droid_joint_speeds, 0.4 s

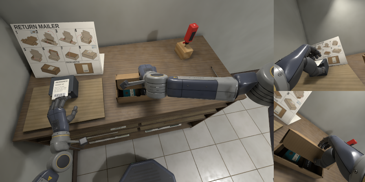R joints 19 88 -102 87 39 -70 88, 601 -41 967, 19 -2 -98, 98 -8 19, 47, tips 15 18 124, 21 80 125, 4 81 125, -12 84 122, -27 76 109. L joints 88 60 -126 99 -78 -42 154, 543 304 948, 84 -18 -52, -55 -27 -79, 42, tips 15 -18 125, 21 -75 125, 4 -75 125, -13 -76 122, -27 -78 109. Torso joints 594. Base. Camera 260 64 1473, 48 -11 -87, -19 -98 2

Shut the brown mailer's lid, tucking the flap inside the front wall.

[0.02, -0.09, -0.11, 0.10, -0.32, 0.00, 0.21, 0.68, 0.000, 0.000, 0.000, 0.000, 0.000, 0.000, 0.000, 0.000, 0.000, 0.000, 0.000, 0.000, 0.000, 0.000, 0.000, 0.00, 0.00, 0.00, 0.00, 0.00, 0.00, 0.00, 0.57, 0.000, 0.000, 0.000, 0.000, 0.000, 0.000, 0.000, 0.000, 0.000, 0.000, 0.000, 0.000, 0.000, 0.000, 0.000, 0.000, 0.000, 0.000, 0.000]
